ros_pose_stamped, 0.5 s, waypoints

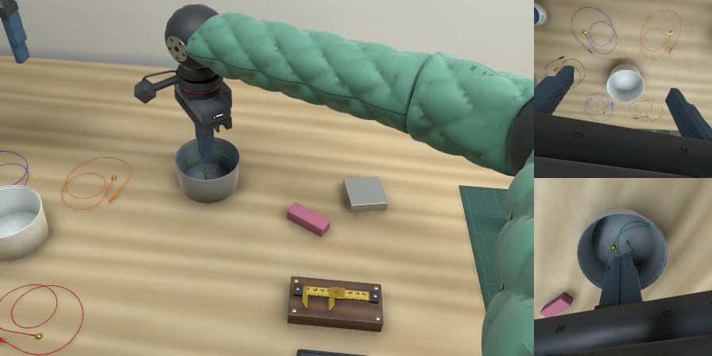R 803 88 83, 0 0 -100, 70 71 0, 0. L 719 379 275, 0 0 -100, 0 -100 0, 110. Camera 162 -176 692, 69 17 -70, 26 -97 2
right_pose: {position: {x: 0.8029, y: 0.0883, z: 0.0832}, orientation: {x: -0.379, y: -0.925, z: 0.002, w: 0.000}}
right_gripper: {position: 0.0000}
left_pose: {position: {x: 0.7189, y: 0.3786, z: 0.2747}, orientation: {x: 1.000, y: 0.000, z: -0.001, w: 0.000}}
left_gripper: {position: 0.1100}

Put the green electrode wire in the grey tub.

right_pose: {position: {x: 0.8025, y: 0.0889, z: 0.0464}, orientation: {x: 0.082, y: -0.997, z: 0.001, w: -0.002}}
left_pose: {position: {x: 0.7188, y: 0.3786, z: 0.2745}, orientation: {x: 1.000, y: 0.000, z: -0.001, w: 0.000}}
